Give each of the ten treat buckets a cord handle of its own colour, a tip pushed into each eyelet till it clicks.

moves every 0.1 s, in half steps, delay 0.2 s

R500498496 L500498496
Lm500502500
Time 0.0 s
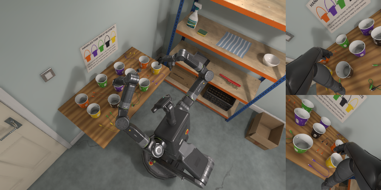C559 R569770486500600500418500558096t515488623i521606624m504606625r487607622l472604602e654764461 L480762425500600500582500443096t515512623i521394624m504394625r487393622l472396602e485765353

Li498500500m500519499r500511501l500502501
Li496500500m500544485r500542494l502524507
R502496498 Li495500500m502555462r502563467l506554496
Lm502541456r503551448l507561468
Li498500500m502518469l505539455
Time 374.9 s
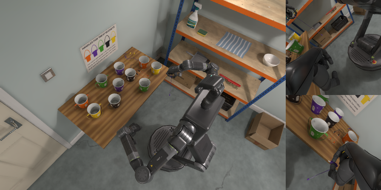C559 R583788474504600497411505545000t518536606i519554608m506545562r490543556l478542551e669773487 L510823354506600500428504430012t517472606i517434608m507457574r490460566l479461560e522769272

R441410455502482504500e399444534 L484462498498488500500
R443416451502484506500e412428527 L484462502498488500500
R443424445502486508500e414430519 L484466508498490500500
R445432441502486508500e416436511 L484468514498490500500
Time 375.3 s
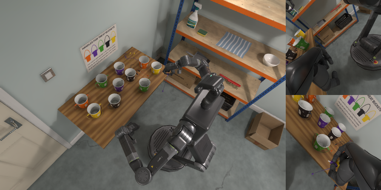C559 R571770465502600499406502534000t518536606i519554608m506545562r490543556l478542551e648765493 L506815353505600500434503425012t517472606i517434608m507457574r490460566l479461560e522765271

R445440437502490508500e416438503 L486470518498490500500
R445448431502492510500e418442495 L486470520498490502500
R447456423502494512500e420438489 L486472526498490502500
R449464419502496512500e418448483 L489474530500490500500
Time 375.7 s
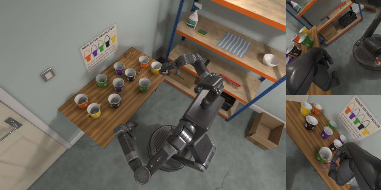C559 R561760454498600501404498527000t518536606i519554608m506545562r490543556l478542551e635755495 L503810356505600499439503421012t517472606i517434608m507457574r490460566l479461560e520766272

R448472411502498512500e414446475 L491476534500492500500
R450480407502500514500e415444467 L489478538498492500500
R450486403502502514500e411446457 L489478540498492500500
R450492399502502516500e411444447 L489478540498490502500
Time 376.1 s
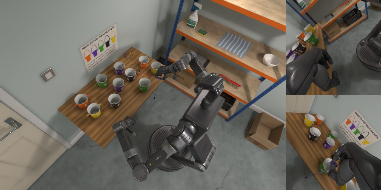C559 R550753438490599503404490525000t518536606i519554608m506545562r490543556l478542551e618744491 L501806361505600499444502417012t517472606i517434608m507457574r490460566l479461560e518768276

R454494403504502514500e415452445 L491480538500490502500
R458496409504504514500e421456439 L493482536500492502500
R463494419502504514500e437452441 L495482532500494500500
R467494427502502512500e455434443 L495482530500494500500
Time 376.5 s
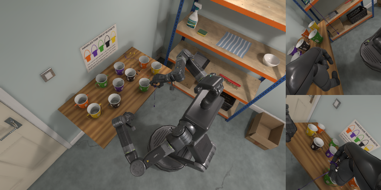C559 R538752416480598506406479526000t518536606i519554608m506545562r490543556l478542551e597731479 L498802370505600498450501414012t517472606i517434608m507457574r490460566l479461560e513772285

R473496438502502510500e467438449 L496486526498494500500
R477494446500502508500e469454451 L496486522
R481498456500502506500e475466458 L498490518500496502500
R485498464500500506500e485462464 L498490514
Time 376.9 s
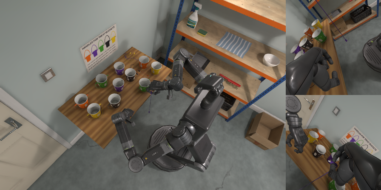C559 R532751404474596508408473527000t518536606i519554608m506545562r490543556l478542551e591721470 L496799375505600497453500412012t517472606i517434608m507457574r490460566l479461560e511773290

R490498474500500506500e492470474 L498492510
R496498482500500504500e492486482 L500494508500498500500
R498498490e490500486
Re494500492
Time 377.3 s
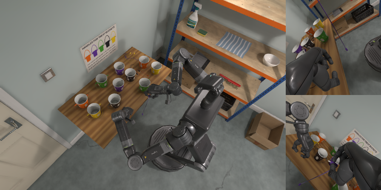C559 R529751397471595508409470528000t518536606i519554608m506545562r490543556l478542551e587714463 L496798377505600498454500411012t517472606i517434608m507457574r490460566l479461560e510773292

hold
hold
hold
hold
